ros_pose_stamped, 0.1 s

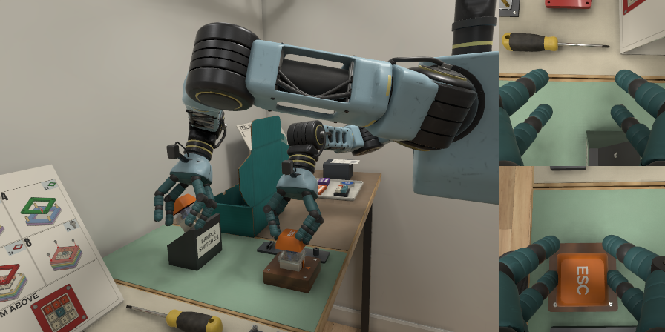R 313 212 103, -13 56 -82, 97 23 0, 35, tips 19 -26 131, 19 25 131, -19 30 132, -19 -29 131. L 481 352 145, -14 56 -82, 97 24 0, 57, tips 19 36 131, 19 -36 131, -19 -36 131, -19 36 131. Base. Camera -34 744 378, 63 -75 -21, -77 -63 -5
right_pose: {position: {x: 0.3126, y: 0.2125, z: 0.1030}, orientation: {x: -0.593, y: -0.747, z: -0.185, w: 0.237}}
right_gripper: {position: 0.0355}
right_thumb: {thumb_x: 0.0186, thumb_y: -0.0262, thumb_z: 0.1311}
right_index: {index_x: 0.0186, index_y: 0.0255, index_z: 0.1312}
right_middle: {middle_x: -0.0186, middle_y: 0.0303, middle_z: 0.1315}
right_ring: {ring_x: -0.0186, ring_y: -0.0292, ring_z: 0.1311}
left_pose: {position: {x: 0.4807, y: 0.3521, z: 0.1450}, orientation: {x: -0.588, y: -0.751, z: -0.185, w: 0.237}}
left_gripper: {position: 0.0565}
left_thumb: {thumb_x: 0.0186, thumb_y: 0.0364, thumb_z: 0.1312}
left_index: {index_x: 0.0186, index_y: -0.0363, index_z: 0.1311}
left_middle: {middle_x: -0.0186, middle_y: -0.0363, middle_z: 0.1311}
left_ring: {ring_x: -0.0186, ring_y: 0.0363, ring_z: 0.1311}
base: {forward: 0.0000, left: 0.0000, turn_left: 0.000}

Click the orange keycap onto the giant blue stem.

right_pose: {position: {x: 0.3126, y: 0.2125, z: 0.1010}, orientation: {x: -0.593, y: -0.747, z: -0.185, w: 0.237}}
right_gripper: {position: 0.0356}
right_thumb: {thumb_x: 0.0186, thumb_y: -0.0264, thumb_z: 0.1311}
right_index: {index_x: 0.0186, index_y: 0.0258, index_z: 0.1313}
right_middle: {middle_x: -0.0186, middle_y: -0.0109, middle_z: 0.1135}
right_ring: {ring_x: -0.0186, ring_y: 0.0112, ring_z: 0.1134}
left_pose: {position: {x: 0.4807, y: 0.3520, z: 0.1447}, orientation: {x: -0.588, y: -0.751, z: -0.185, w: 0.237}}
left_gripper: {position: 0.0573}
left_thumb: {thumb_x: 0.0186, thumb_y: 0.0366, thumb_z: 0.1313}
left_index: {index_x: 0.0186, index_y: -0.0370, index_z: 0.1312}
left_middle: {middle_x: -0.0186, middle_y: -0.0369, middle_z: 0.1313}
left_ring: {ring_x: -0.0186, ring_y: 0.0362, ring_z: 0.1314}
